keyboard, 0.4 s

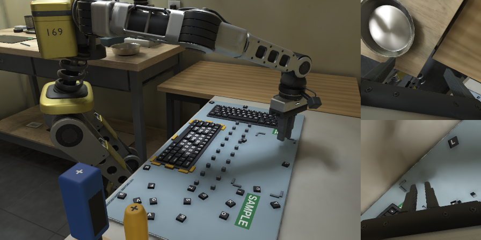R 302 410 763, 0 100 0, -81 0 -58, 18. L -175 216 1403, 0 100 0, 98 0 -19, 110. Base. Camera 452, 0 43 90, 100 0 0

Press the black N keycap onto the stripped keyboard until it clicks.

R> d3 f4 w14 q7
